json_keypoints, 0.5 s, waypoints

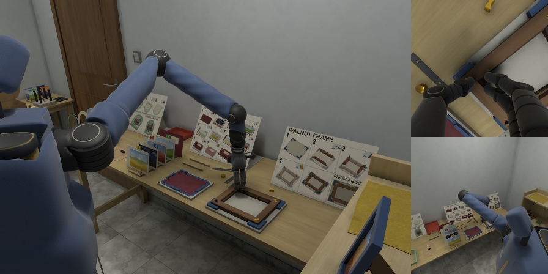R 319 -813 54, 1 -1 -100, -100 10 -1, 19, tips 0 -21 176, 15 20 178, -15 20 178. Base. Camera -906 -435 874, 90 -17 -41, -20 -98 -4
{"arm": {"points": [317.6, -812.5, 173.5, 338.6, -815.3, 53.8, 299.7, -811.5, 53.3], "thumb": [0.0, -21.4, 176.3], "index": [15.2, 20.0, 177.6], "middle": [-15.2, 20.4, 177.8]}, "base": [0.0, 0.0, 0.000]}

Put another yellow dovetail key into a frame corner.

{"arm": {"points": [313.0, -812.1, 195.6, 338.5, -824.9, 77.4, 299.5, -820.2, 75.0], "thumb": [0.0, -21.5, 176.2], "index": [15.2, 19.8, 178.1], "middle": [-15.2, 20.5, 177.8]}, "base": [0.0, 0.0, -0.001]}
